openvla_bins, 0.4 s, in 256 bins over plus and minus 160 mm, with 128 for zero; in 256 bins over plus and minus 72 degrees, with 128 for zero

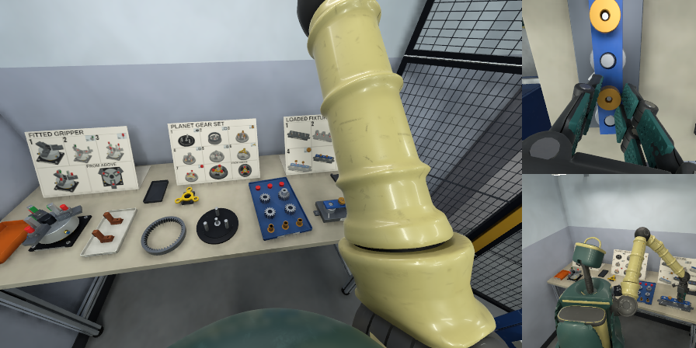R 423 90 772, 0 77 64, 19 -63 75, 28. Head -24 40. Camera 650, 0 -77 -64

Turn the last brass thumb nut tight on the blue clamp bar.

128 127 128 129 177 169 0 128 128
